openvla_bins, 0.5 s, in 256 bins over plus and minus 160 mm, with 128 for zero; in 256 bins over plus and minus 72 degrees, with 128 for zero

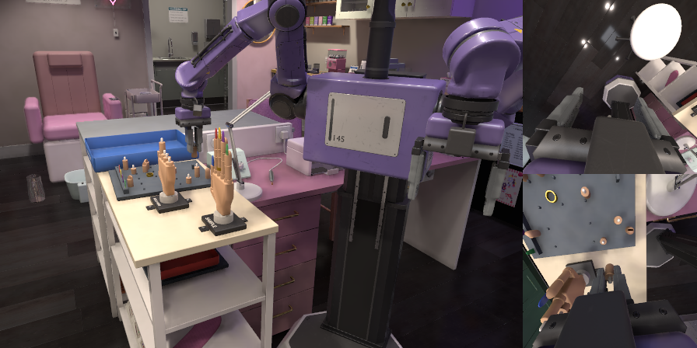R -204 -80 1166, -2 94 35, 87 -15 46, 16. L 288 36 585, -2 94 35, -86 -19 47, 94. Base. Camera 475, 2 -94 -35

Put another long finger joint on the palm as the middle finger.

95 102 60 128 128 128 0 128 128 128 128 128 128 255 128 128 128
